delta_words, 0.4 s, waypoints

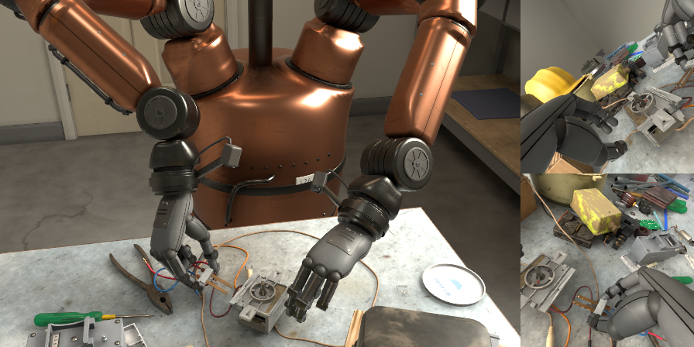R -75 482 546, 49 87 -2, -54 29 -79, 10, tips 13 23 104, 13 56 106, 6 37 57, -8 35 50. L 50 480 484, -34 92 -20, 46 35 81, 20, tips 13 -23 104, 20 -55 106, 5 -55 105, -8 -34 55. Camera 519, 0 51 86, 100 0 0

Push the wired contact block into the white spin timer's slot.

R right 6 down 10 near 4 tipnear 2 cw 1 tipright 13 close 10t501504499i500495498m500500500r500500500 L left 1 open 1t500500500i500500500m500500500
